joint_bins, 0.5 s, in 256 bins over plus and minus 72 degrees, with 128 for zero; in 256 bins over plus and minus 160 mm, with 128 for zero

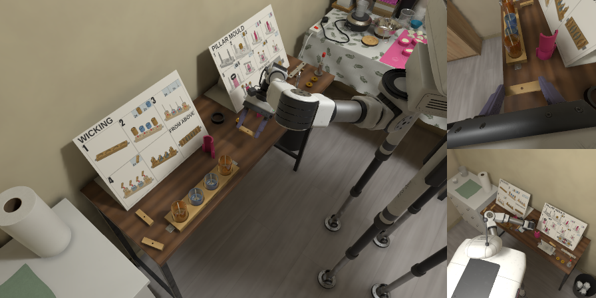R joints -42 110 107 126 104 104 -152, 664 32 95, 24 66 -71, 94 -35 0, 69. Torso joints 630. Base. Camera 528 782 961, 18 -58 -79, -96 -30 0

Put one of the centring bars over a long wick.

104 133 117 126 133 122 154 137 127 128 128 128
